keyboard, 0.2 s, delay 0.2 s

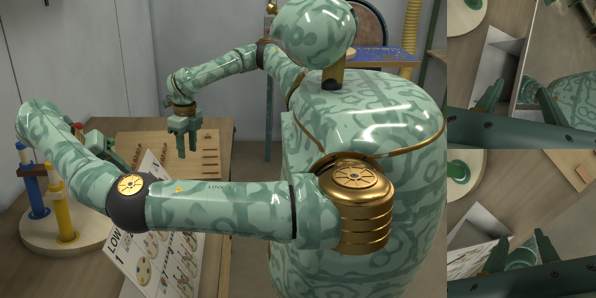R -120 558 1106, 0 100 -1, 54 1 84, 44. L -252 459 790, 47 79 40, 86 -51 -3, 60. Base. Camera 769, -1 45 89, 100 2 0

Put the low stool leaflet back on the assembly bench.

esc
